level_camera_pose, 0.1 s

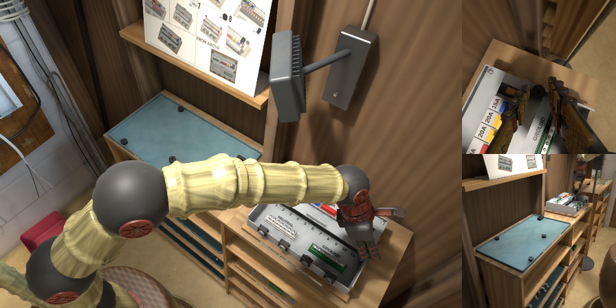R 343 807 325, 42 90 -10, -23 0 -97, 32. Base. Camera 919, -1 79 61, 100 1 0
R586702331542590490477500403032 B500500500

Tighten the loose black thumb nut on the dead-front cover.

R586702331530595493477500403032
